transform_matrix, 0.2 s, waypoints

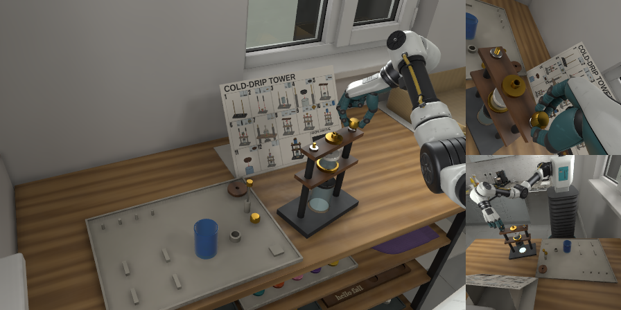R 583 -498 277, 0 0 -100, 80 59 0, 22, tips 15 28 124, 24 64 125, 6 65 125, -9 40 61, -21 40 55. Base. Camera 12 274 825, 66 -45 -60, -54 -84 4
matrix: -0.594 0.805 -0.005 0.583 0.805 0.594 0.004 -0.498 0.006 -0.001 -1.000 0.277; gripper: 0.022; thumb: 0.015 0.028 0.124; index: 0.024 0.064 0.125; middle: 0.006 0.065 0.125; ring: -0.009 0.040 0.061; little: -0.021 0.040 0.055
base: 0.000 0.000 0.000

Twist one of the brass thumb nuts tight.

matrix: -0.308 0.952 -0.001 0.583 0.952 0.308 -0.001 -0.497 -0.001 -0.001 -1.000 0.277; gripper: 0.007; thumb: 0.016 0.034 0.123; index: 0.023 0.060 0.123; middle: 0.006 0.061 0.124; ring: -0.009 0.040 0.058; little: -0.021 0.039 0.054
